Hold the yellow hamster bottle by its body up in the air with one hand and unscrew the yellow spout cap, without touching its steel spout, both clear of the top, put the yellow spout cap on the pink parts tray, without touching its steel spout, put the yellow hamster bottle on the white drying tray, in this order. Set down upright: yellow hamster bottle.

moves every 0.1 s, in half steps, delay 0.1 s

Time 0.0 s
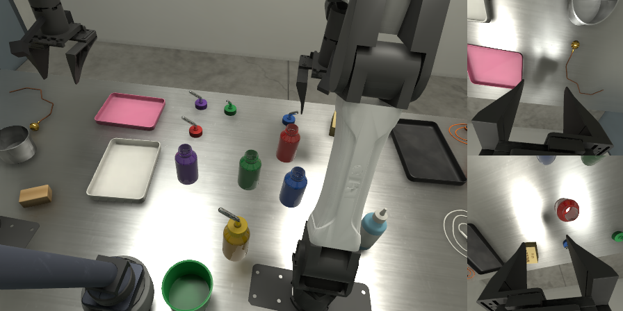C548 R546606375499600498401499517075 L401607400500600498401501517075

hold
L502498500
L508492502502502500500
L526478506508508498500
L552460507514516496500
L578436505522524496500
L598414500528530492500
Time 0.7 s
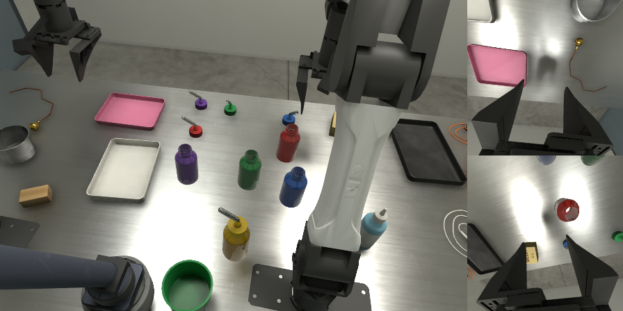C548 R546606375499600498401499517075 L405605401501600501403501522075

L610406490530534489500
L614408478528536488500
L615418466526538488500
L617428456524538488500
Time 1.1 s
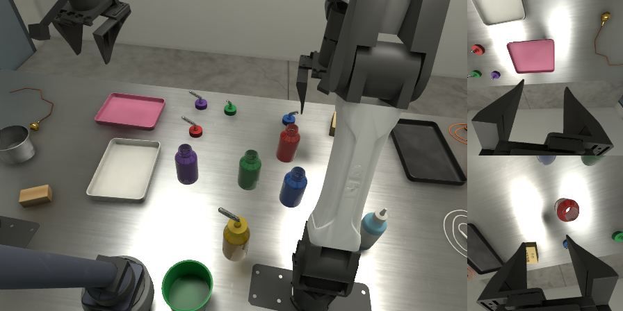C548 R546606375499600498401499517075 L426590400510598517410501544075

L621434446522538486500
L619436440520538486500
L619444432518540486500
L615460424512540490500
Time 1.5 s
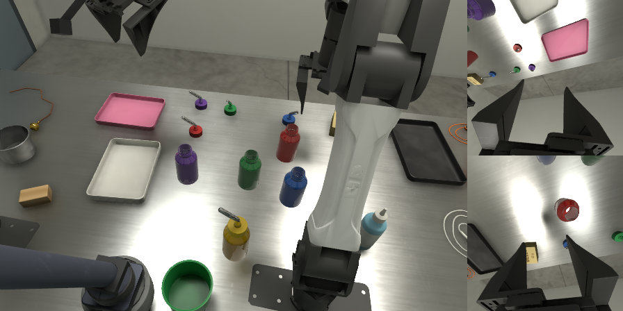C548 R546606375499600498401499517075 L451578390525593526425501566075

L609484416508538494500
L604500410504538498500
L596510398502538500500
L592514388502538502500
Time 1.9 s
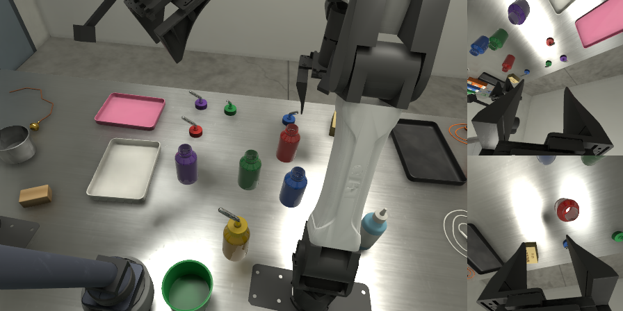C548 R546606375499600498401499517075 L472572374538589524445501583075

L582522381500538504500
L576530379498538506500
L566540377498536506500
L558550375500534508500
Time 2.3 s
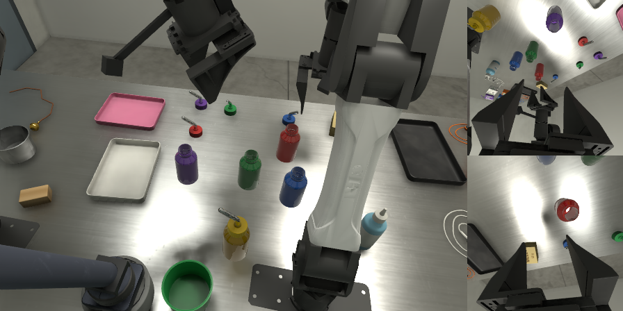C548 R546606375499600498401499517075 L489576352542590513468501595075

L546556373500534508500
L540566371500532508500
L528566383500528508500
L520560402500524508500
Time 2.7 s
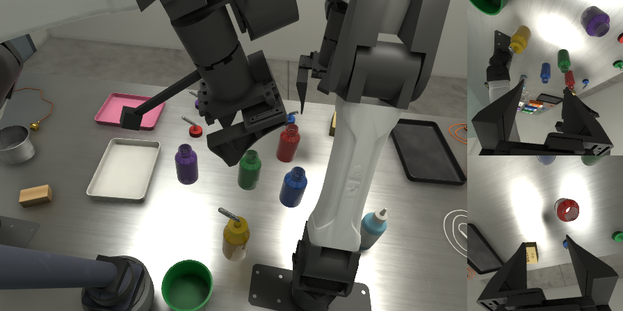C548 R546606375499600498401499517075 L499585327541591504491500600075

L511548428500518506500
L505534456500512504500
L504524478
hold
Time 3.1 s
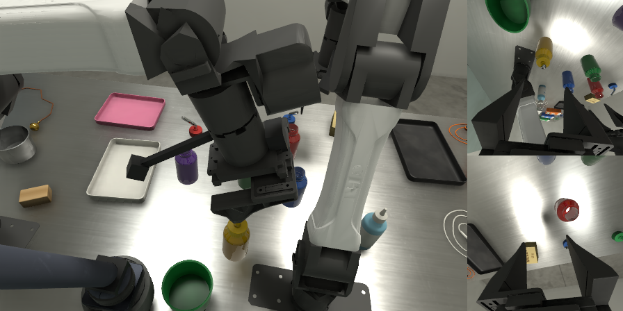C548 R546606375499600498401499517075 L501592313539592499503500600075

hold
hold
L502516498
L502522496500500502500
L504532494498498500500
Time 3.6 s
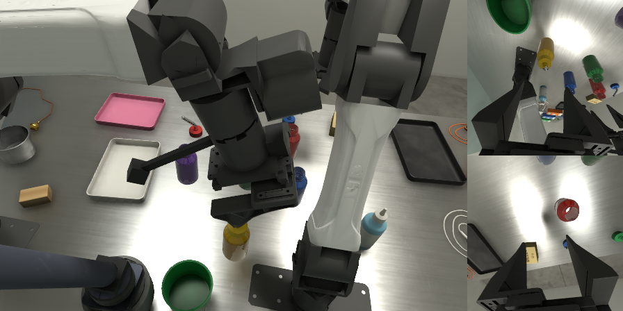C548 R546606375499600498401499517075 L502593311539592498504500600075

L504536490496496498493
L502542490496496496500
L500538490496496494500
L498530490
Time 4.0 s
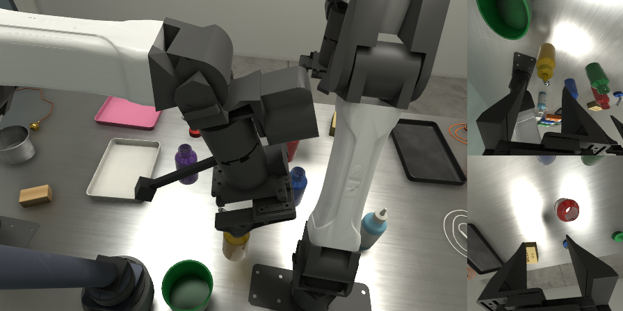C548 R546606375499600498401499517075 L502602310537593498502502600068

L498522492498500494500
L500514492
L500506494
hold
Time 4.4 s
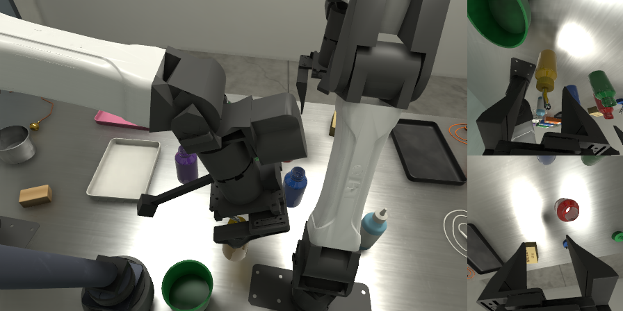C548 R546606375499600498401499517075 L502609310539592498501502600068

hold
hold
L500496498498502496492
L500500500498504494460
L498498498498504496462
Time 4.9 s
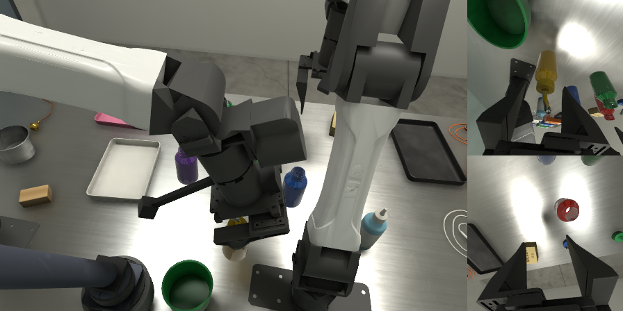C548 R546606375499600498401499517075 L502610310539592497501502600062

hold
hold
L500490500
hold
L500490500500502496490
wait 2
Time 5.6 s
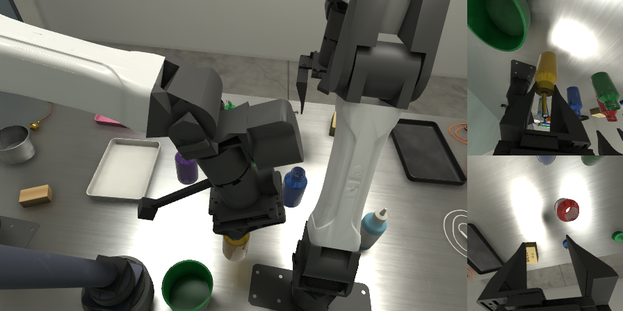C548 R546606375499600498401499517075 L502611310540591497503502600031

L502486500498500498500
L502478500
L502458504500502496500
L502440512500504496500
R494496500500502502500 L493424530500512494500
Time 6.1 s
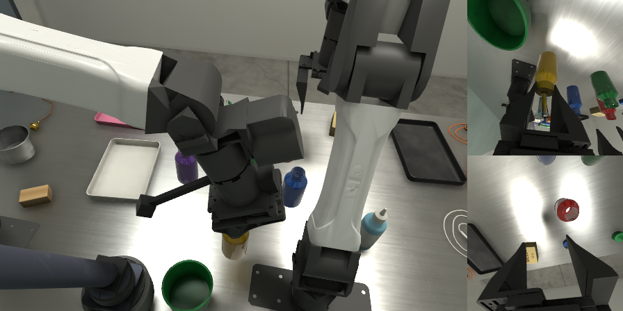C548 R546606375499600498401499517075 L502609310540592497503502600031

R484492502502506506500 L481416554502518492500
R460478507504516518500 L467416579506526490500
R432462509506526528500 L462414597508532488500
R404444512507534540500 L460416605510536484500
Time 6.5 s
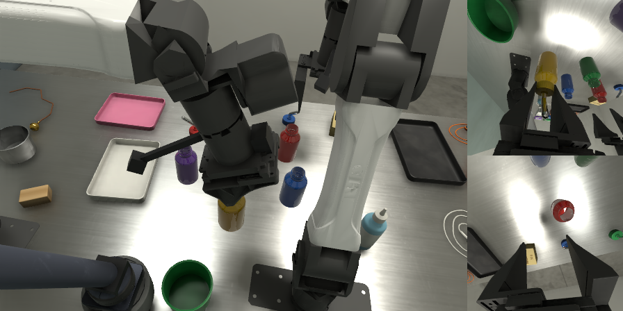C548 R543605375493600498403494522075 L498596320542591494514500599031

R386430512505540550500 L458420607510538480500
R378420510501544556500 L454426611514540478500
R380418506493542560500 L450434615518542476500
R388424502483540560500 L444444613522544474500
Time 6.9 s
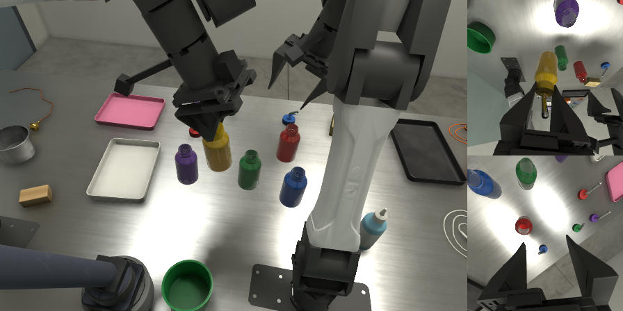C548 R523594378463593505418465546075 L491584342548587489538491592031

R396434498471538559500 L436454609526544472500
R406446496459534555500 L426466599533544469500
R416456497453530551500 L419474587537544467500
R426470501449528549500 L421484567537540469500
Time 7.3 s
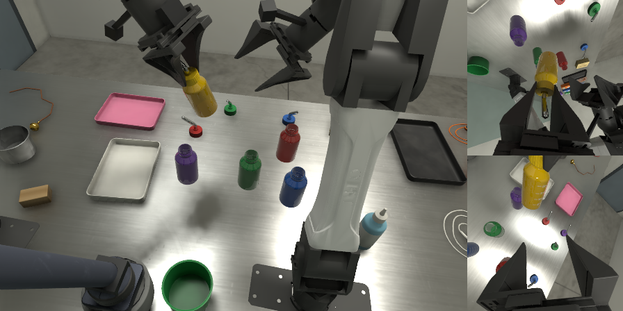C548 R502582378432573504451450572075 L479575364560579488559466573031

R434486503445526547500 L433488547536532471500
R448498503449520543500 L452494529526520480500
R460504503459514537500 L474494512514512488500
R476506502472510524500 L490494504506506492500
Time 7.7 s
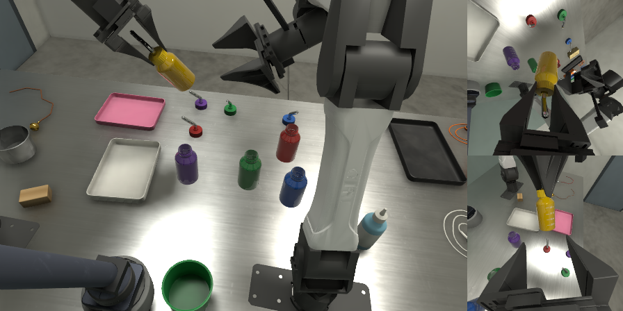C548 R490577378413548497479467592075 L465574375570571491565442549031

R486506502482506514500
hold
hold
R496502498
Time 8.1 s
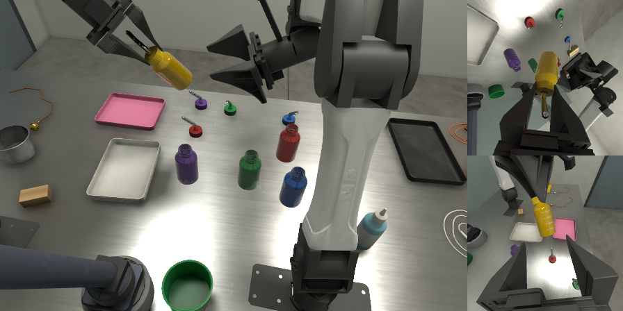C548 R487577379408538497487477596075 L464575376571570490565440547031

hold
hold
R492502498498498504500
R486504498500498504500
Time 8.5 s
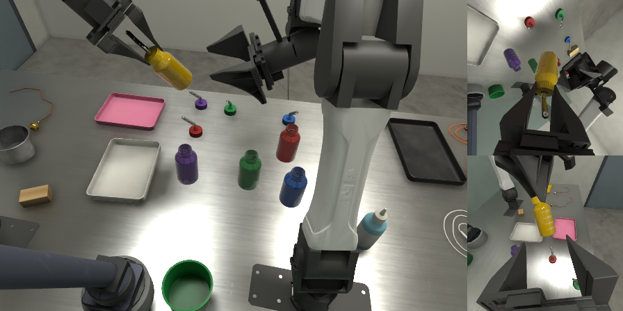C548 R487578379408538496487477596075 L464575376571570490565440547031

R472512500500496506500
R460518501502496506500
R444520499504494508500
R438522497504494508500
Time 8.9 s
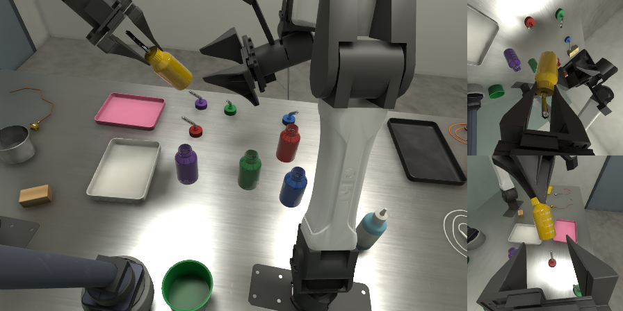C548 R482580379407536495485476596075 L464575376571570490565440547031

R436516493504494506500
R440508491
R450502489
R462502489
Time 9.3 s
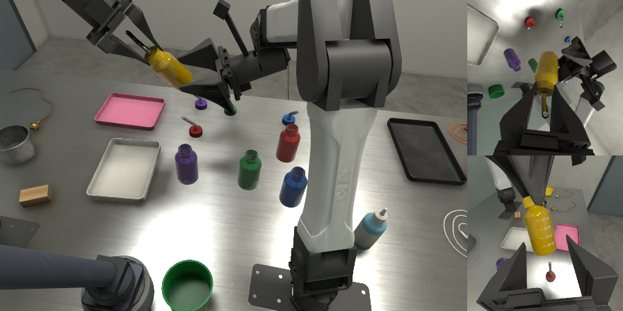C548 R472585379406534493483474595075 L464575376571570490565440547031

R476502490
R486500492502500500500
R492500494
R496498496
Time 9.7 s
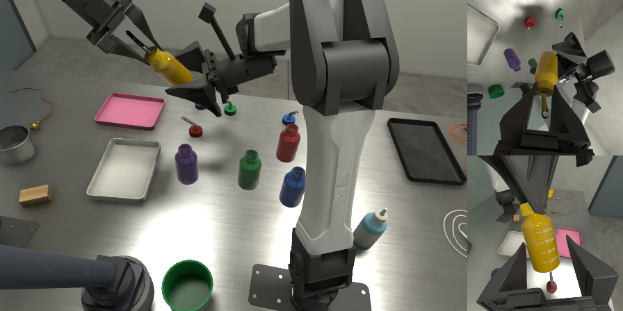C548 R465586378406533493483473595075 L464575376571570490565440547031

hold
R498496496502500500460
hold
hold
hold
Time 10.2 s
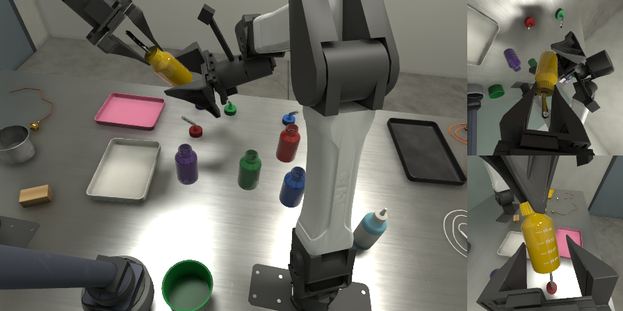C548 R465586378406532493483473595075 L464575376571570490565440547031

hold
hold
hold
hold
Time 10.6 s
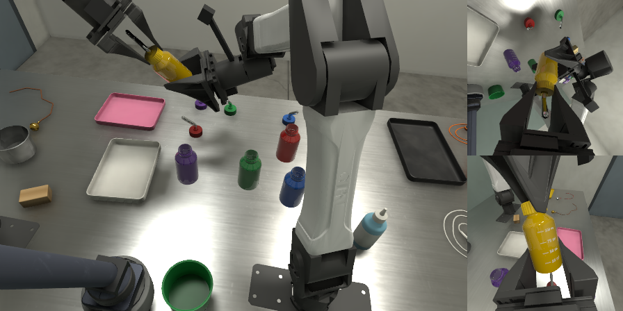C548 R465586378406532493483473595043 L464574376571570491565440547031

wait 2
R498494496502500500490 L502496498484476490500
L500500496464448483500
L498500498448422475500
L498500498435408471500
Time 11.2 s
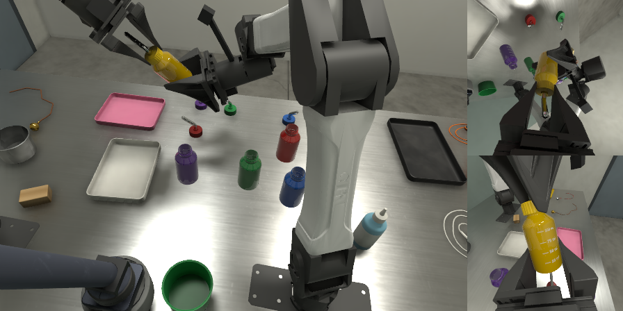C548 R465586378406532493483473595043 L464575376575566495554443562031

L498502496431400469500
L496502496431398469500
R498494498502500498500 L496504494431400469500
L496504494431400469500
